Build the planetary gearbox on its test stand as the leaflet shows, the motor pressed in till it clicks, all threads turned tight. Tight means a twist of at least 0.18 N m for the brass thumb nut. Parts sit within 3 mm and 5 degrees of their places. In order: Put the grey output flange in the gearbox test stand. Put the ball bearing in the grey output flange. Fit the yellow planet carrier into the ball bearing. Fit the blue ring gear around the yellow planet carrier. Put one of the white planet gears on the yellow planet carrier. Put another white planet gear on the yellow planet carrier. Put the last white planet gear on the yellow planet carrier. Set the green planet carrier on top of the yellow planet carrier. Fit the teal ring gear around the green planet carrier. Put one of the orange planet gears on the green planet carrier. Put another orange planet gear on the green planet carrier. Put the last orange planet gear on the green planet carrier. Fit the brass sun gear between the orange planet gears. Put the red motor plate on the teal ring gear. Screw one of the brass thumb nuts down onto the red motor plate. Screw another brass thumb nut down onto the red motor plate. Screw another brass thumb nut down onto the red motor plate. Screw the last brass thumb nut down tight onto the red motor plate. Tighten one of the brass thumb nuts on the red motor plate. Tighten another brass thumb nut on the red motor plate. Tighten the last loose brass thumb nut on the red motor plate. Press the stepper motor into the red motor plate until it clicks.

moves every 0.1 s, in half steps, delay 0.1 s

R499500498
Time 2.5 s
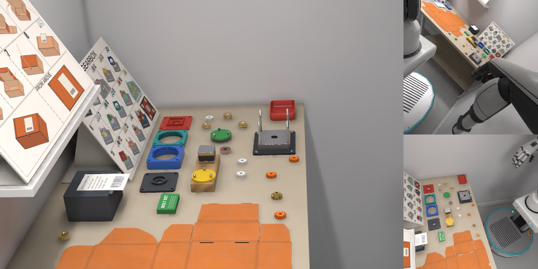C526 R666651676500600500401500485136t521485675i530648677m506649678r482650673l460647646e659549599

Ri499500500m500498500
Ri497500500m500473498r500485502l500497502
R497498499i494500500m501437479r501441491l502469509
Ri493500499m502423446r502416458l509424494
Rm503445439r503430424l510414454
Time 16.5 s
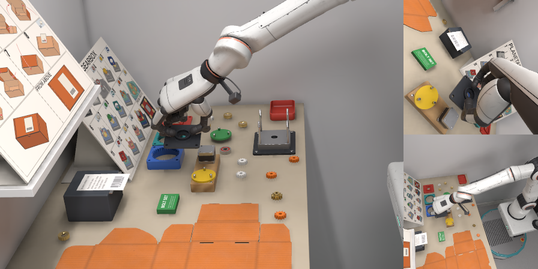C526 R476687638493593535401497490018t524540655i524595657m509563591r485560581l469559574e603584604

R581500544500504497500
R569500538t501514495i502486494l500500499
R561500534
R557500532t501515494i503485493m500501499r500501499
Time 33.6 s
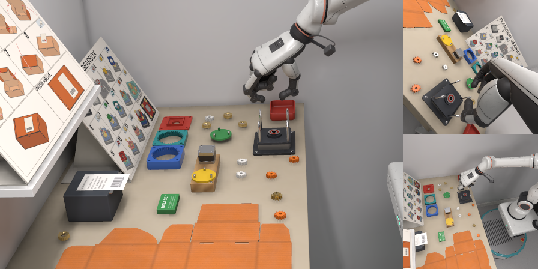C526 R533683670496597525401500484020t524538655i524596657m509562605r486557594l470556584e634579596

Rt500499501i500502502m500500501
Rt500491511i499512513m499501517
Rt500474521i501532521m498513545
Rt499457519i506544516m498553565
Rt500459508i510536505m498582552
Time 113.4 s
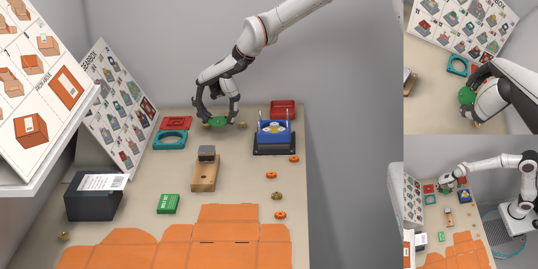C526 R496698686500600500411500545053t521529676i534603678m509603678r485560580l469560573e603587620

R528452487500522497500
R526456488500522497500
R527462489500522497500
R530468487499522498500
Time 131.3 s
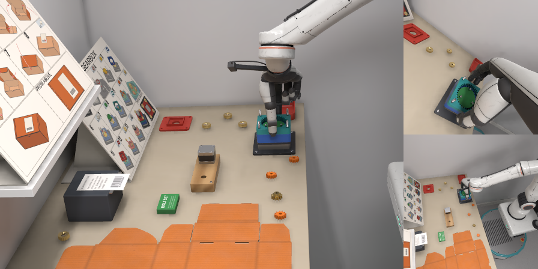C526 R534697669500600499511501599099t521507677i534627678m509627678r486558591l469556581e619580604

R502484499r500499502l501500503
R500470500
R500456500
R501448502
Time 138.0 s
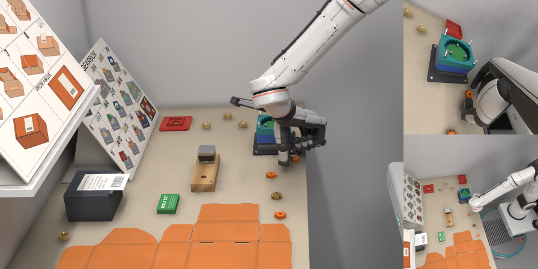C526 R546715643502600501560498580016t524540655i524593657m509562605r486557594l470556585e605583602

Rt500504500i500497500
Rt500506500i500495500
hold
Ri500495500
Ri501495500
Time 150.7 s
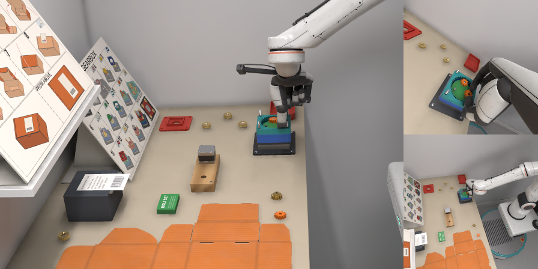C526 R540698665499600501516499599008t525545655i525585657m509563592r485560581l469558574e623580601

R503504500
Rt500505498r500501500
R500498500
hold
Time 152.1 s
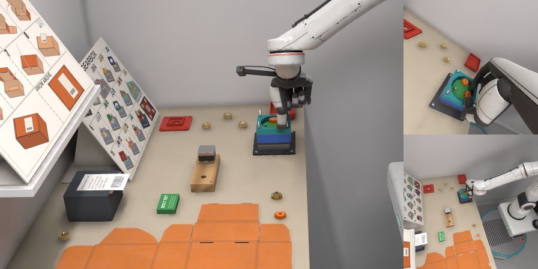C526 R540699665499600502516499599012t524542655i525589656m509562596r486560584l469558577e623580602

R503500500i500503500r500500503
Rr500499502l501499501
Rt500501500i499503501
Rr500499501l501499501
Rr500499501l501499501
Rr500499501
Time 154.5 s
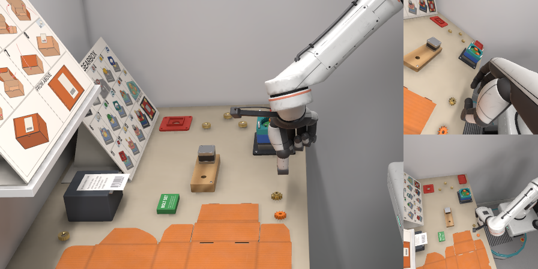C526 R534695596500600504513496599016t524540655i524593657m509561605r486557594l470555584e618580593

R494534426494498499500
R497528452
R499520476
R500510493
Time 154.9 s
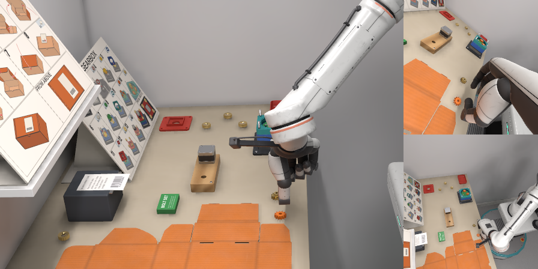C526 R533702579500600504512496599016t524540655i524593657m509561605r486557594l470555584e609583586

R500502500497498500500
R501500502
hold
hold
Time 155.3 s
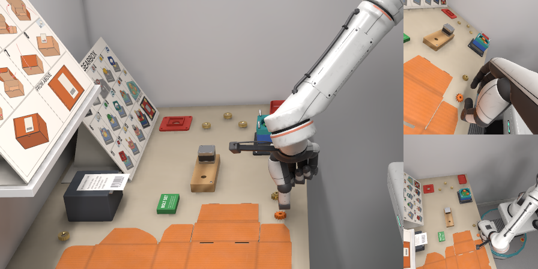C526 R533704578501600502511498599016t524540655i524593657m509561605r486557594l470555584e608583586

R497506502500504500500
R494518502500508500500
R491528502500508500500
R494534502498506501500
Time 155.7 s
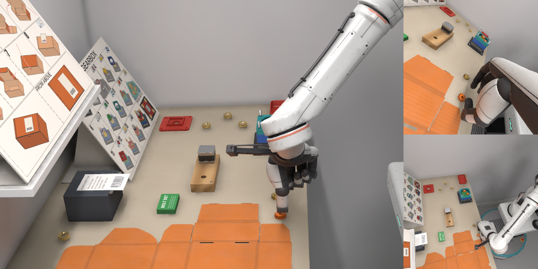C526 R531707578501600502515497599016t524540655i524593657m509561605r486557594l470555584e606584585

R497534502
R498530501500502500500
R501520502
R501512502
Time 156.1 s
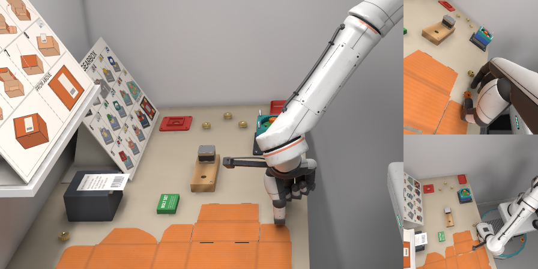C526 R530714578501600502517497598016t524540655i524593657m509561605r486557594l470555584e601586582

R501506502
hold
hold
Rt500503500i500497500
Rt500505500i501495500
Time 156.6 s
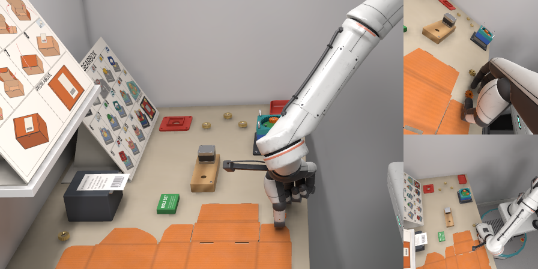C526 R530715578501600502517498599016t524540655i524593657m509561605r486557594l470555584e600587582

Ri501495500
Rt500503500i501494500
Rt500502500i500495500
Rt500502500i500494500
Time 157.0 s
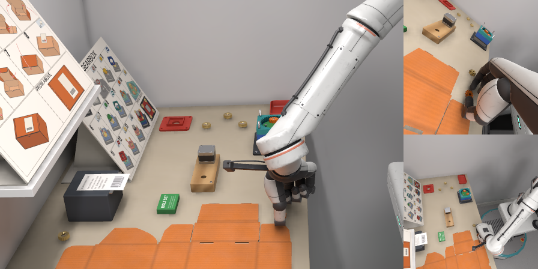C526 R530715578501600502517498599008t524545655i525587657m509561605r486557594l470555584e600587582

Rt500499499i500499499
Rt500501498i500497498m500501498r500500498l500501499
Rt501503498i501497498m500499495r500500496l501500496
Rt501505498i501496498m500500495r500500496l501501496
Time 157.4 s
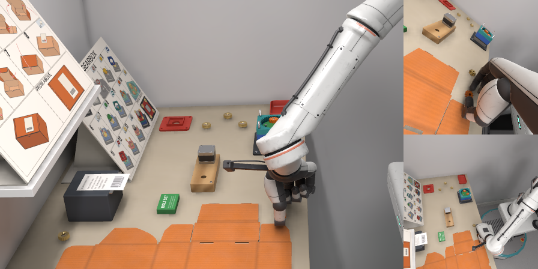C526 R530715578501600502517498599008t524544654i525585657m509562604r486557593l470556584e600587582

Rm500500495r500500496l501501496
Rm500500495r500500496l500501496
Rt500504499m500500496r500500496
Rm500500496r500501496l500501497
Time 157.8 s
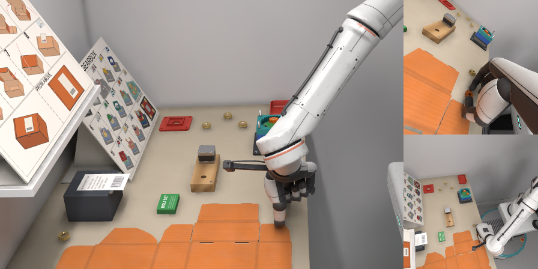C526 R530715578501600502517498599008t525544654i525585657m509561597r486557587l470557578e600587582

R501494502m500501496r500501497l500501497
R502490506500498500500
R502484519500490500500m500501498r499502498l500501498
R501480537500480500500
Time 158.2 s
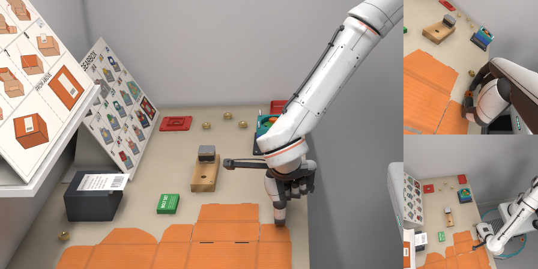C526 R530714579501600502516498599008t525544655i526585657m509562593r486558583l470558575e601586582

R500472566498468501500
R500466590498456501500
R500462613500444500500m500501499r500501499
R500460626501436502500
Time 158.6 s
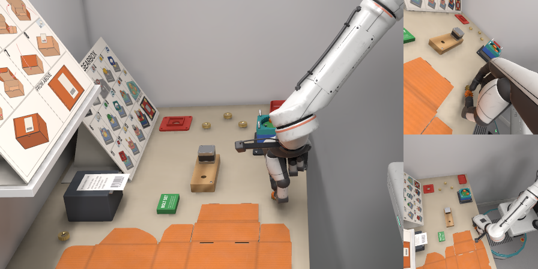C526 R530708594501600501487499599009t525544655i526585657m509563592r486559582l469558574e612582591

R501462620502440503500
R502462609504446505500
R501464597505452504500
R499462588504456502500
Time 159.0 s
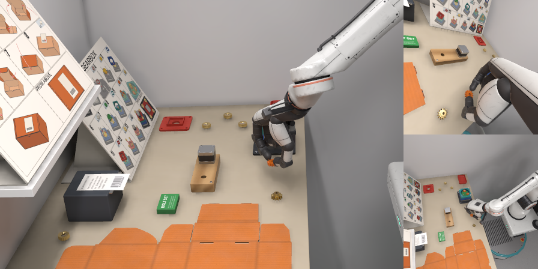C526 R529700619500600500446500584009t525544655i526585657m509564591r486560582l469559574e636579599

R499462578504462502500
R500462570502468503500
R501464557502474503500
R499464546502478503500
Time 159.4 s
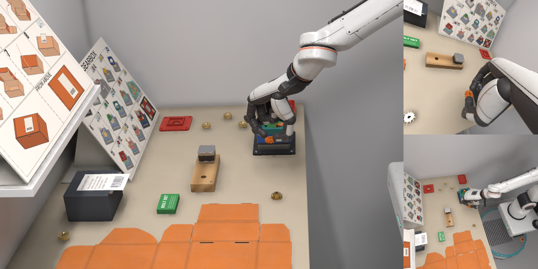C526 R529693635500600500424500565009t525544655i526585657m509564591r486560582l469559574e646581595

R499466536502484503500
R501474532502488503500
R500480530503488500500
R499486528502486499500
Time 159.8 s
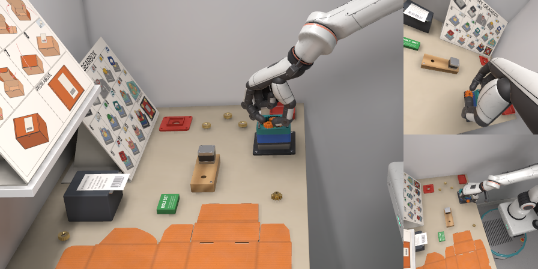C526 R529687642498600501417498555009t525544655i526585657m509564591r486560582l469559574e648581592

R501492527500486500500
R502498529500486500500
R500498530500486500500
R500500530500486500500
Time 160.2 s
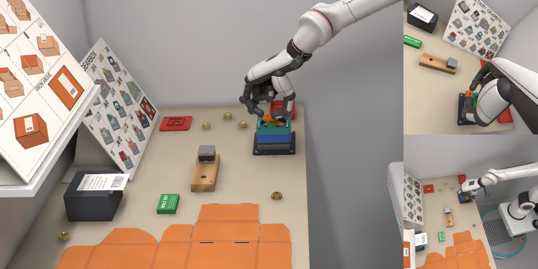C526 R529685649499600501411499546009t525544655i526585657m509564591r486560582l469559574e645581591

R500500530501486502500
R500500530500486503500
R500498530500486503500
R501500537500482500500
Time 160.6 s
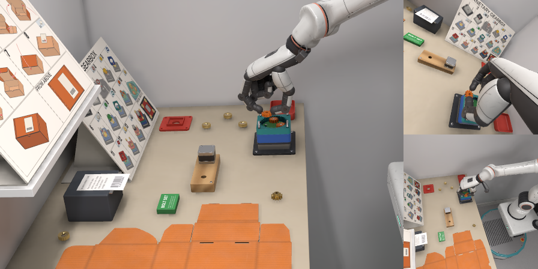C526 R528685655498600500407498536009t525544655i526585657m509564591r486560582l469559574e640580592

R499500546502476499500
R499508546500476500500
R500518540500480500500
R501534527500488500500
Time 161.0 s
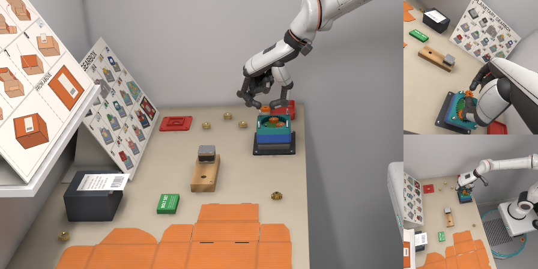C526 R528686664498600500402498520009t525544655i526585657m509564591r486560582l469559574e632579598

R501546514500494500500
R502544506501496502500
R501534502
R502518499
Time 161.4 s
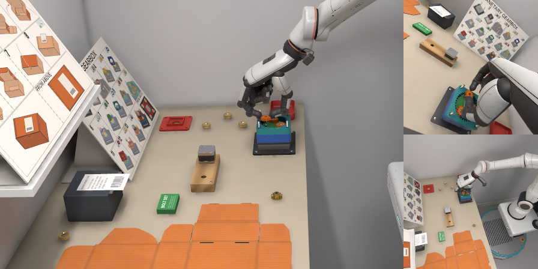C526 R528695667498600500401498514009t525544655i526585657m509564591r486560582l469559574e626580604

hold
hold
R500500500496500498500
R500502500493498498500
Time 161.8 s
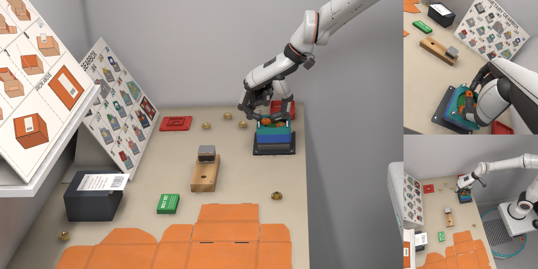C526 R528697667497600500401497514009t525544655i526585657m509564591r486560582l469559574e625580605

R500504500494498499500
R501506502
R502508499
R502506499
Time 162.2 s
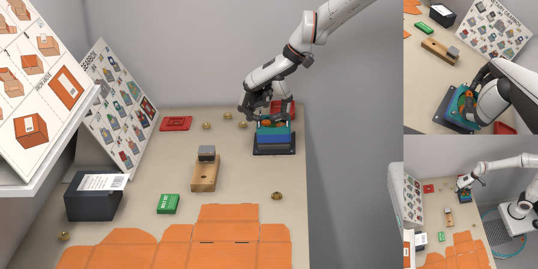C526 R528698667498600497401499513009t525544655i526585657m509564591r486560582l469559574e624580607

hold
hold
hold
R500500497
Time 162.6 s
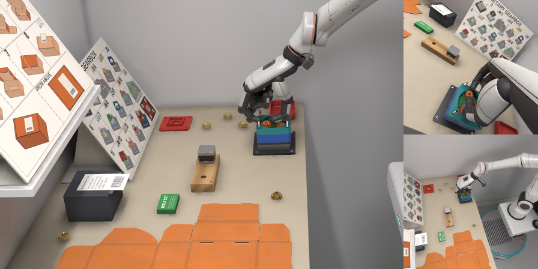C526 R528699667498600496401499514009t525544655i525585656m509564591r486560582l469559574e623580607

R499500496500498500500
R500500497500492500500
R503498500500488500500
R504498502500506500500
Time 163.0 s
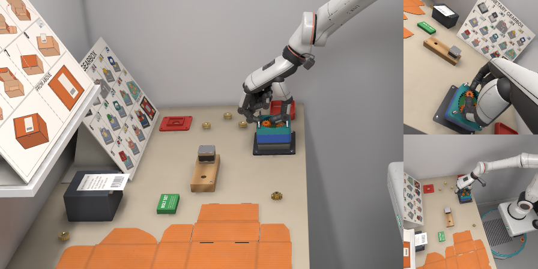C526 R528699667498600497400499510009t525544655i525585657m509564591r486560582l469559574e623580607

R503498500500524500500
R500498500500512500500
R498500501500492500500
R497500502500482500500
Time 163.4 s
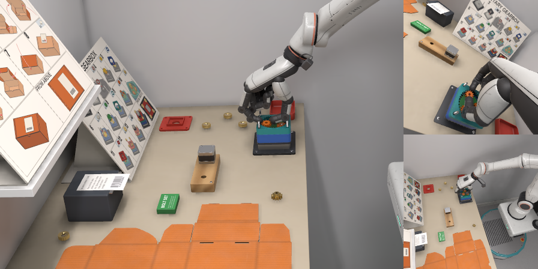C526 R528699667498600496401499516009t525544655i525585656m509564591r486560582l469559574e624580606

R497498500500484500500
R499498498500506500500
R500498497501524502500
R502498496501514502500
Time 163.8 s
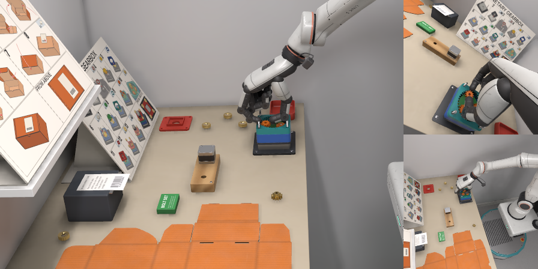C526 R528699667499600496401499514009t524544655i526585656m509564591r486560582l469559574e623580608

R502498496500494500500t500505498i500496499
R502500499500490500500
R501500502
hold
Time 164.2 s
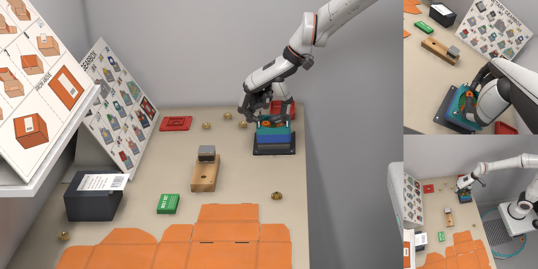C526 R528699667498600497401498514009t524544655i525585657m509564591r486560582l469559574e624580607

hold
hold
R501496502
R500492500
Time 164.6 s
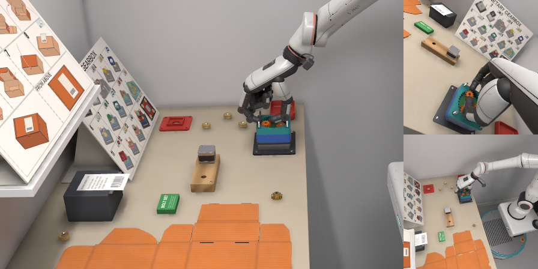C526 R528699667498600497401498514009t524544655i525585657m509564591r486560582l469559574e623580607

R502490499
R502490499
hold
hold
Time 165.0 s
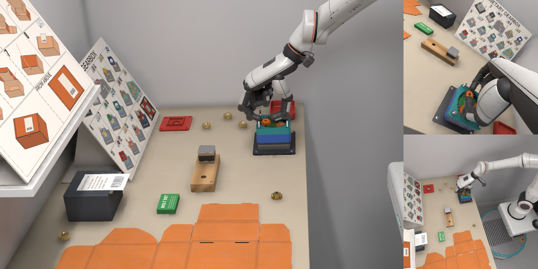C526 R528697667498600497401498514009t524544655i525585657m509564591r486560582l469559574e624580606

hold
R501500502488496501500
R501500504477494503500
R499500506475494504500
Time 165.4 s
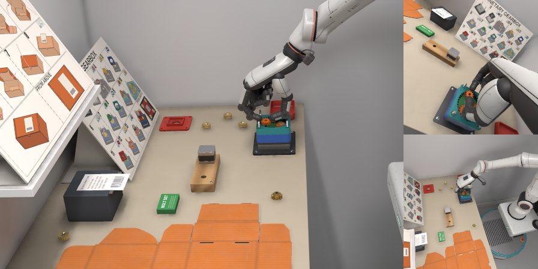C526 R528697667498600491401499512009t524544655i525585657m509564591r486560582l469559574e623580607

R500500503480496503500
R501500502488498501500
hold
hold
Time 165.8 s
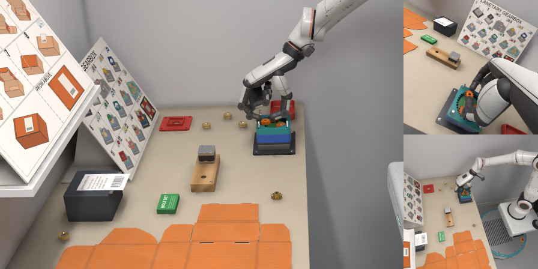C526 R528697667496598479400498509009t524544655i525585657m509564591r486560582l469559574e619581614

hold
hold
R502500496512504499500
R501502494522506496500
R501500494518504497500
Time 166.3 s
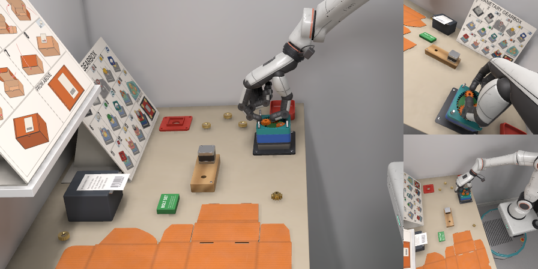C526 R528697667497599484401499511009t524544655i525585657m509564591r486560582l469559574e620581613

R502502499507502500500
R500506500
R500506500
hold
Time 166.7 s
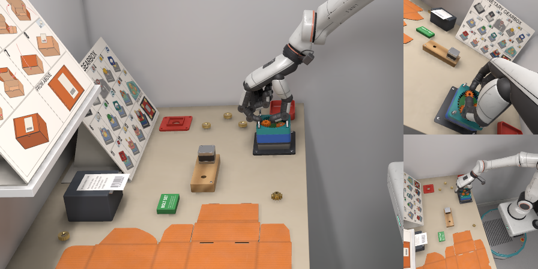C526 R528699667498599490401499513009t524544655i525585657m509564591r486560582l469559574e622580609

hold
R502500499
hold
Rt501503499i501497499
Rt500501500i500499500
Rt500499500i500501500
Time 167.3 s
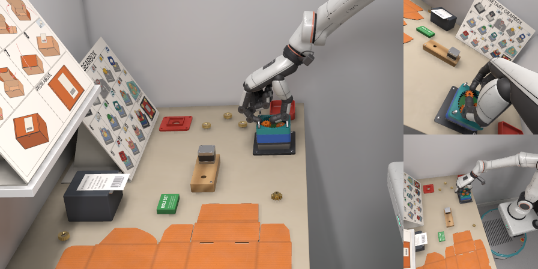C526 R528699667498599490401499513009t524544655i525585657m509564591r486560582l469559574e621580610

Rt500498500i500502500
Rt500497500i500503500
Rt500496500i499506500m500499506r500499503l500499502
Rt500499500i499505499m500499508r500500505l501496504
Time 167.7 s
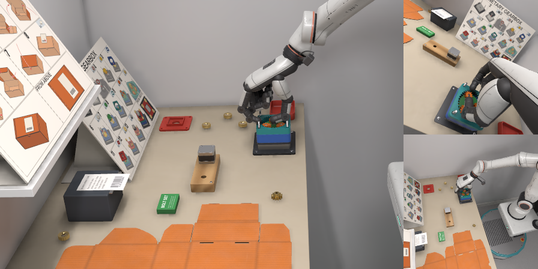C526 R528699667498599490401499513012t525542655i525587657m509564591r486560582l469559574e622580610

Rm500500509r500499506l501498507
Rm499499508r500499503l501499506
Rr500500503l500500505
Ri500499500m500500503r500500503
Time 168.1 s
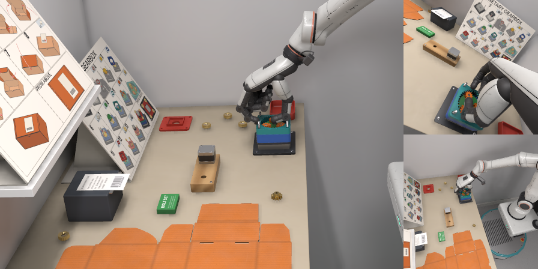C526 R528699667498599490401499513015t525541655i524592657m509562601r486559588l470556580e621580610

Ri500499500m500500502r500500503l500500503
Rr500500503l501500502
Rr500499502
Rr500499502
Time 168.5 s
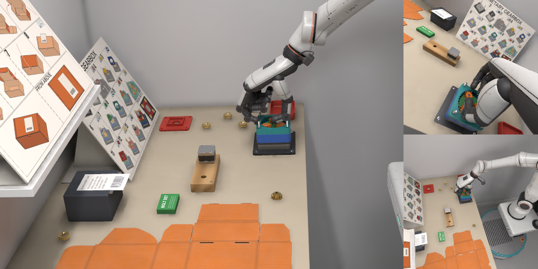C526 R528699667498599490401499513014t525541655i524592657m509561605r486559592l470555585e621580610

R500496500
R500488500r500499501
R502476499
R501464492500496500500
R500458480500492500500t500499500i500502500
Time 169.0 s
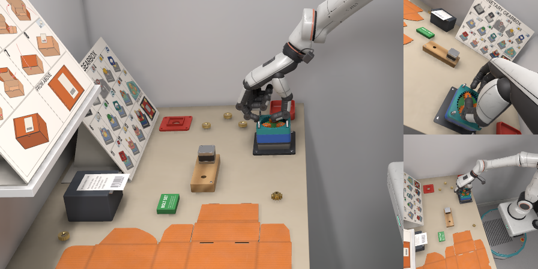C526 R528696667497599490401499513014t525541655i524592657m509561605r486557594l470555585e623580609

R499464458503482500500
R499478436503472500500i500501500
R498490411503460500500t500499500
R496498392503452500500
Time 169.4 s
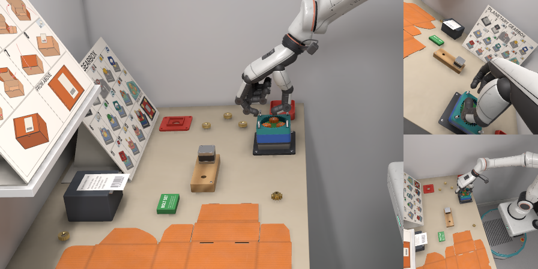C526 R528689658498600492400498499016t524540655i524594657m509561605r486557594l470555585e627579603

R495504378503446500500
R497510370503440500500
R498518368502440503500
R499528370501442504500
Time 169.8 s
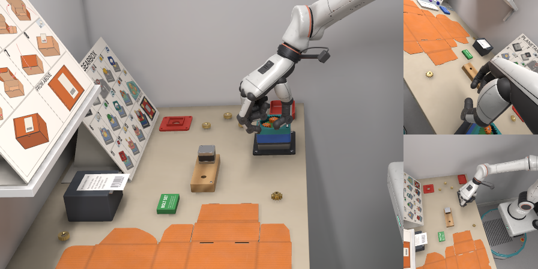C526 R527690633500600496408499461016t524540655i524593657m509561605r486557594l470555585e630579600

R498536381500446503500
R498540398498454501500
R499540423497466502500
R501534444497476502500
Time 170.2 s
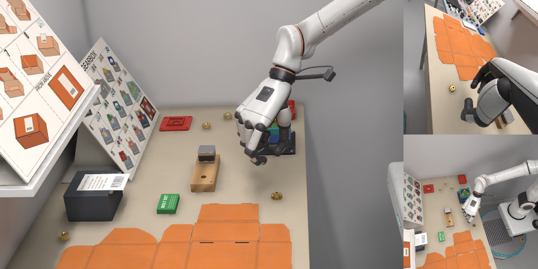C526 R527697608500600500431500428016t524540655i524593657m509561605r486557594l470555585e627579601

R501526469497486502500
R500518487497494502500
R499510496
hold
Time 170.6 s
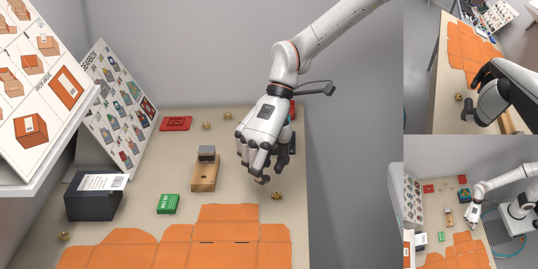C526 R526703600499600499440498420016t524540655i524593657m509561605r486557594l470555585e622580602

hold
R503498500
R503500500
R506508498
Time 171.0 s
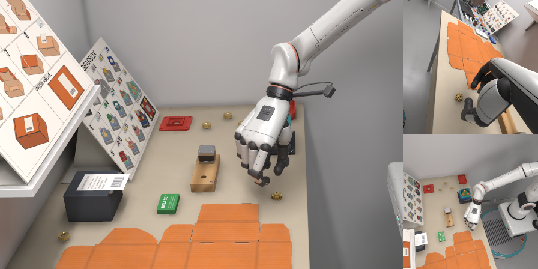C526 R526703600498600498440498420016t524540655i524593657m509561605r486557594l470555585e622580602

R508518497
R509528496
R506534495
R505534496
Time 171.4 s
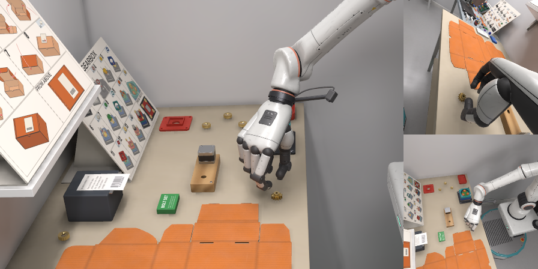C526 R528707599498600498440498420016t524540655i524593657m509561605r486557594l470555585e621580603

R504530499
R504522499
R503514500
hold
